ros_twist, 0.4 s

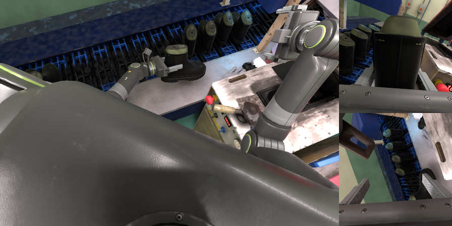R 616 -103 508, 72 28 -64, -59 -24 -77, 110. L 611 215 221, 73 -66 -15, -62 -74 26, 72. Camera 110 25 886, 33 15 -93, 41 -91 0

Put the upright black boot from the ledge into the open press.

right_twist: {linear: {x: 0.000, y: 0.000, z: 0.000}, angular: {x: 0.00, y: 0.00, z: 0.00}}
right_gripper: {position: 0.110}
left_twist: {linear: {x: 0.059, y: -0.075, z: 0.069}, angular: {x: -0.45, y: 0.45, z: 0.25}}
left_gripper: {position: 0.062}
